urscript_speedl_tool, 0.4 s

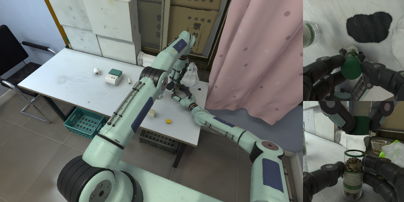R 181 799 741, -45 7 89, 89 0 45, 25, tips 0 -24 176, 15 24 178, -15 24 179. L 180 716 752, 0 100 0, 72 0 70, 22, tips 0 22 175, 15 -22 177, -15 -22 177. Camera 852, 0 78 62, 100 0 0

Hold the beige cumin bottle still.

speedl(in_tool([0.000, 0.000, 0.000, 0.00, 0.00, 0.00]), a=5) # right
rq_move(237) # right
set_thumb([0.000, 0.000, 0.000]) # right
set_index([0.000, 0.000, 0.000]) # right
set_middle([0.000, 0.000, 0.000]) # right
speedl(in_tool([0.000, -0.001, 0.020, 0.00, 0.00, 0.00]), a=5) # left
rq_move(242) # left
set_thumb([0.000, 0.000, 0.000]) # left
set_index([0.000, 0.000, 0.000]) # left
set_middle([0.000, 0.000, 0.000]) # left
